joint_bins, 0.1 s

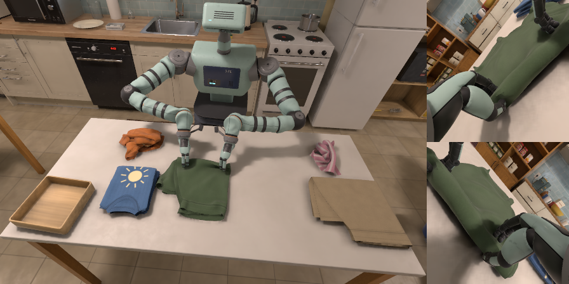R joints 73 53 -71 116 57 -87 105, 531 -106 838, 10 1 -100, 99 13 10, 31, tips 13 18 104, 18 62 105, 4 62 105. L joints 67 42 -62 113 58 -98 104, 530 63 837, 9 -2 -100, -99 12 -9, 5, tips 15 -38 99, 17 -55 103, 3 -56 103. Torso joints 188. Base. Camera 1175 86 1610, -71 -8 -70, -13 99 2

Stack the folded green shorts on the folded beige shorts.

128 128 128 127 128 129 127 43 128 128 128 128 128 128 128 127 128 128 128 128 127 128 129 127 0 128 127 128 128 128 128 128 129 128 128 128 128 128
